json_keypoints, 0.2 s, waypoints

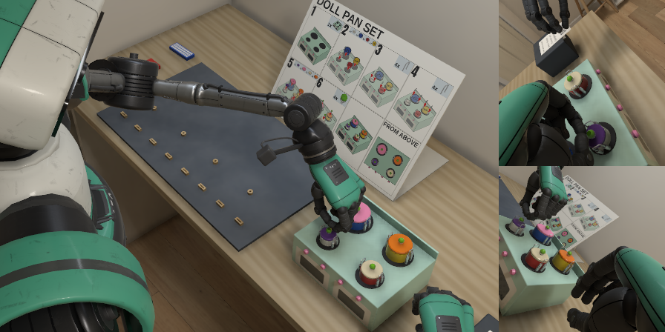R 538 -172 137, 21 46 -86, 36 79 50, 12, tips 15 33 124, 21 60 125, 4 61 125, -12 61 122, -28 63 109. L 493 64 117, 0 -1 -100, -35 94 -1, 0, tips 17 -39 106, 19 -51 108, 6 -44 68, -10 -41 61, -21 -40 55. Base. Camera 99 -584 1029, 24 66 -71, 94 -34 0
{"right": {"points": [512.9, -226.4, 240.3, 532.1, -184.3, 128.5, 543.5, -158.9, 144.6], "thumb": [14.8, 33.1, 124.2], "index": [21.0, 59.9, 125.4], "middle": [4.0, 60.7, 125.3], "ring": [-12.5, 61.3, 121.8], "little": [-27.6, 62.7, 109.4]}, "left": {"points": [492.1, 65.0, 237.4, 489.0, 73.4, 117.3, 496.0, 54.6, 117.5], "thumb": [17.5, -39.3, 105.8], "index": [19.2, -51.2, 107.6], "middle": [6.5, -43.6, 68.1], "ring": [-10.0, -41.0, 60.6], "little": [-21.3, -40.3, 55.1]}, "base": [0.0, 0.0, 0.000]}

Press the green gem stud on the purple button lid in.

{"right": {"points": [513.0, -226.7, 240.4, 532.2, -184.4, 128.6, 543.8, -159.2, 144.7], "thumb": [14.6, 32.8, 123.8], "index": [21.0, 59.8, 125.0], "middle": [4.1, 60.5, 124.6], "ring": [-12.5, 61.2, 121.9], "little": [-27.3, 62.6, 109.3]}, "left": {"points": [490.1, 65.8, 228.5, 486.8, 74.4, 108.4, 494.1, 55.2, 108.6], "thumb": [17.2, -40.6, 105.2], "index": [19.5, -49.6, 106.8], "middle": [6.3, -43.5, 69.6], "ring": [-9.6, -40.6, 61.6], "little": [-20.8, -40.4, 55.1]}}
